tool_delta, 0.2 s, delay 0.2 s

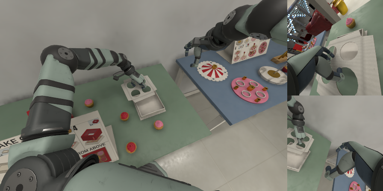R 181 296 377, -13 99 -3, -8 2 100, 80, tips 13 5 94, 12 73 96, 4 123 91, -14 117 87. L -32 558 450, 1 100 0, -94 1 33, 26, tips 12 -13 91, 13 -66 92, 5 -38 52, -9 -36 47. Base. Head 14 55. Camera 656, 0 82 57, 100 0 0

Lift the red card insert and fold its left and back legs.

R500517599501505488499t500500501i501501500m500499500r500500500 L519465503499501535485t500493499i501507499m500500500r500500500 B500500500 E500499
